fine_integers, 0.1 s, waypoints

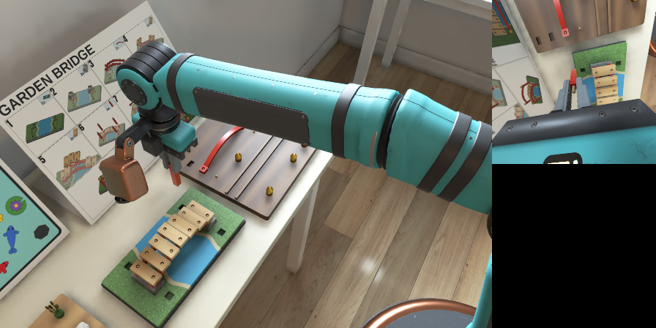R 749 -115 135, 1 -1 -100, -98 22 -1, 11. Camera 427 311 786, 22 -58 -79, -93 -35 -1
74883,-11469,13508,-19600,24543,-124,1099

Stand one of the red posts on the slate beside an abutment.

75742,-4217,13325,-19778,24307,-61,0
